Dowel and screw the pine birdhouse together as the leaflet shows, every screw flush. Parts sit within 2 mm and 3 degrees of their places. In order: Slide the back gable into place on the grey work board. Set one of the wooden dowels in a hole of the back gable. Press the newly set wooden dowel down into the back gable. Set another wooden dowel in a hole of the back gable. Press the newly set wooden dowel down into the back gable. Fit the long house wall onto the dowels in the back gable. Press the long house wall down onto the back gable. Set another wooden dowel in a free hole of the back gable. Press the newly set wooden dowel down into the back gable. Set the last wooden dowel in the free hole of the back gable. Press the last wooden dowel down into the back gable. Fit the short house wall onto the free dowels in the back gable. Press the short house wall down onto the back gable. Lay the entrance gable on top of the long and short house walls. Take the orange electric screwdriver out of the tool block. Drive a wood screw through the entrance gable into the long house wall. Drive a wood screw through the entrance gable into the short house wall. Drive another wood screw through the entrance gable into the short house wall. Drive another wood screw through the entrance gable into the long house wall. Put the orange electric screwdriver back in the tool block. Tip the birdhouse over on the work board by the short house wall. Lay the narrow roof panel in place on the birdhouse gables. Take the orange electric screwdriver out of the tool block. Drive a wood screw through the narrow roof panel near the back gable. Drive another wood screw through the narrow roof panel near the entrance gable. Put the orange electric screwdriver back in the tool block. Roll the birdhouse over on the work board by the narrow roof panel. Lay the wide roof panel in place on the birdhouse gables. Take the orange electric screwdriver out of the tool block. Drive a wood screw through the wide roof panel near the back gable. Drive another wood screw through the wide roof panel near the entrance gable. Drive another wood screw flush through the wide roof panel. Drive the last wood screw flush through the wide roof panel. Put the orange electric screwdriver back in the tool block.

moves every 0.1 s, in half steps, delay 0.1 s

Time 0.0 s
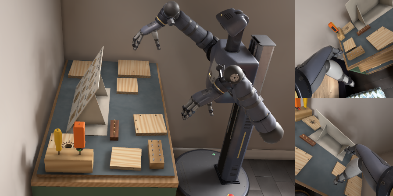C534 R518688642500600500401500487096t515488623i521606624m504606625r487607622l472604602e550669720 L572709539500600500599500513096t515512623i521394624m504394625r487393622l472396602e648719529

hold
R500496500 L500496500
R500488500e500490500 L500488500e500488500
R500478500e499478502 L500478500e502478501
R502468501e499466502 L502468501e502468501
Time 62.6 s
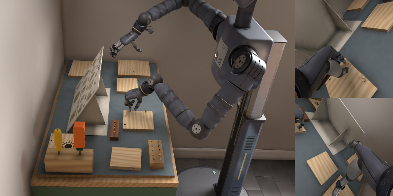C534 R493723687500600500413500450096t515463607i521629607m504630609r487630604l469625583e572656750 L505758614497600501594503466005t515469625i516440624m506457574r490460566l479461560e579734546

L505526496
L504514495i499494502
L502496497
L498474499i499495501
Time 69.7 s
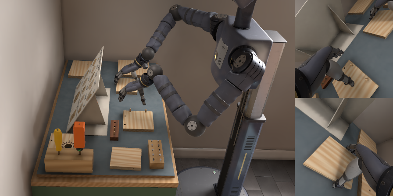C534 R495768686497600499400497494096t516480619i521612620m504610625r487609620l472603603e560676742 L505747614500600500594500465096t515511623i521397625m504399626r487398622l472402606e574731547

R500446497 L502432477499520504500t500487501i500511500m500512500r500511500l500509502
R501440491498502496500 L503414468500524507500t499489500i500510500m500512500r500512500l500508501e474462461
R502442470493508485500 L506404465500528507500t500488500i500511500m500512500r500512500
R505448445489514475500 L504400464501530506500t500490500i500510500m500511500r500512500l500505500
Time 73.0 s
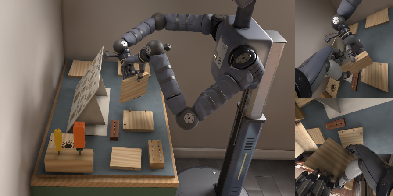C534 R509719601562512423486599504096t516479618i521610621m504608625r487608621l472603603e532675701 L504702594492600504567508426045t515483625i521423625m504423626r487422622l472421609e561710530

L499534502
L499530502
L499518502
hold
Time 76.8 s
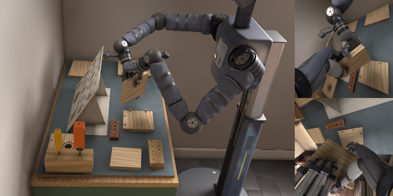C534 R509719601562512423485599504096t516469612i522624611m504624614r488624611l471618592e532675701 L504710595492600504567508426012t517469624i521441626m504442625r488444621l473445609e565714529

Ri500502499l500502497
Ri500501499m500501499
Lt500477492i499514495
hold
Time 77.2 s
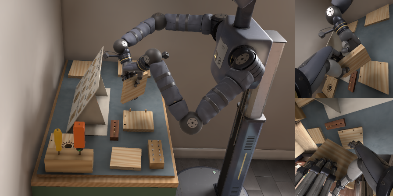C534 R509719601562512423485599504096t515464606i521629607m504630608r488631605l470623585e532675701 L504710595492600504567508426012t517469624i521441626m504442625r488444621l473445609e565714529

hold
R487496518 L503508507498510499500
R470494538 L504516518498520496500
R462494556501496506500 L506524529498530496500
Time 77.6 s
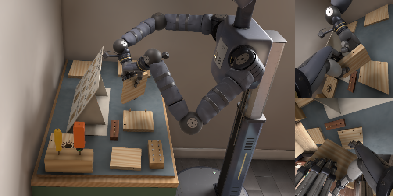C534 R508719602562512423485599504096t515464606i521629607m504630608r488631605l470623586e533675701 L504711595492600504565508424012t516469624i521441626m504442625r488444621l473445609e565714530

R460494565502492511500 L509528536498538496500
R470494572505482524500e507474525 L509532539498542496500
R483496574509472539500 L509534539498542496500
R490498575512468545500 L509534539498542496500
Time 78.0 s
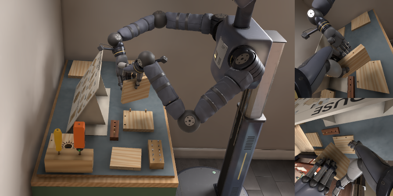C534 R500718617566520428475597505096t515464606i521629607m504630608r488631605l470623586e534673706 L506718602497600503542504410012t516469624i521441626m504442625r488444621l473445609e563714533

R493500574512468545500 L511534540498542496500
R492500576510468544500 L511532540498542496500
R493500574510468544500 L509532536498540496500t499477492i499515494m501505498
R493500574512468545500e526476549 L506538529500530497500
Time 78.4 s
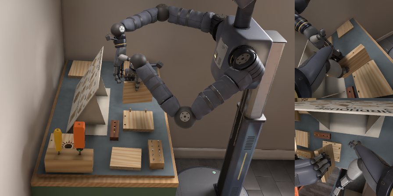C534 R498719634569549447443582502096t515464606i521629607m504630608r488631605l470623586e537667715 L508726611501600502511502401012t516469624i521441626m504442625r488444621l473445609e559714540

R494500573512468545500e533478553 L504542518500520497500
R496500571510468544500e537484554 L504540508500510497500e506514512
R497502572510466544500e540492554 L502534501500504500500
R498502575512468545500e546494556 L501520498
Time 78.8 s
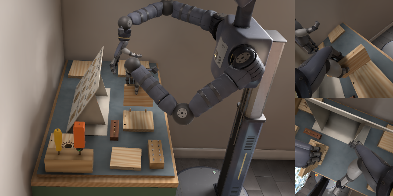C534 R496720651558575469419558490096t515464606i521629607m504630608r488631605l470623586e545663727 L509735616503600501494501400012t516469624i520441626m504442625r488444621l472445609e559715545

R498500575512468545500 L500504500
R498502575510468544500
R498504575510468544500
R500506572510470541500
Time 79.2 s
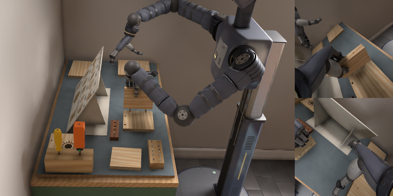C534 R494721669533594488408529472096t515464606i521629607m504630608r488631605l470623586e557662740 L509737616503600501494501400012t516469624i520441626m504442625r488444621l472445609e559717545

R499504566509472539500
R500504554508476533500
R501504540505484524500
R499502522503492512500
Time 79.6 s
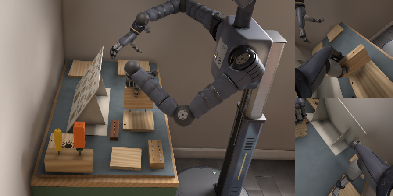C534 R493723684505600499412504453096t515464606i521629607m504630608r488631605l470623586e571665750 L509737616503600501494501400012t516469624i520441626m504442625r488444621l472445609e559717545

hold
hold
hold
L502500501
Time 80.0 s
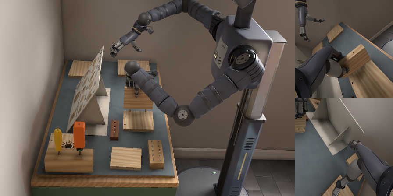C534 R493723687500600500413500450096t515464606i521629607m504630608r488631605l470623586e573666752 L509737616503600501494501400012t516469624i520441626m504442625r488444621l472445609e559717545

L502502501501500498500
L502502501
L502502501
L500504500
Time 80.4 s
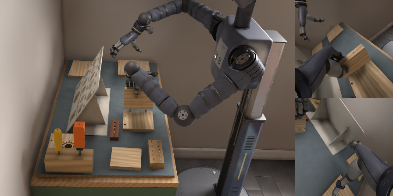C534 R493723687500600500413500450096t515464606i521629607m504630608r488631605l470623585e573666752 L509738616503600501494501400012t516469624i520441626m504442625r488444621l472445609e560717545

hold
Lt498477492r500502499l501500500
hold
hold
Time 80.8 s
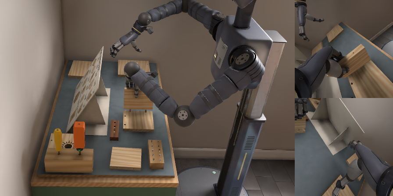C534 R493723687500600500413500450096t515464606i521629607m504630608r488631605l470624585e573666752 L509738616504600501494502400012t516469624i520441626m504442625r488444621l473445609e560717545

hold
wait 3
L503500500
L503504500
L500506500t500477492r500502499l499500500
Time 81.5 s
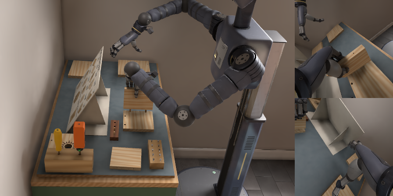C534 R493723687500600500413500450096t515464606i521629607m504630608r488631605l470624585e573666752 L509739616503600501494502400012t515469624i520441626m504442625r488443621l473445609e560717545

L498508499
L500508500
L503506500
L501504498
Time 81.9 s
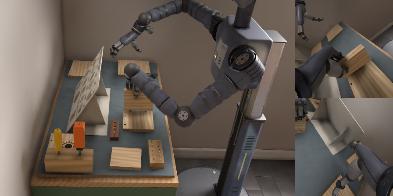C534 R493723687500600500413500450096t515464606i521629607m504630608r488631605l470624585e573666752 L509740616503600501494502400012t515469624i520441626m504442625r488443621l472445609e560718545

hold
L500504500
hold
Lt500471488i500519492m500507497l501501500
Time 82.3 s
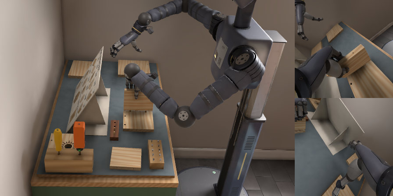C534 R493723687500600500413500450096t515464606i521629607m504630608r488631605l470624585e573666752 L509740616503600501494502400012t515469624i520441626m504442625r488443621l472445609e560718545

Lt504454474i499528485m500512494r500505498l501502499
Lt508444460i499535479m501516491r501507497l501503499
Lt508444459i498536478m501517491
Lt508444459m500517491
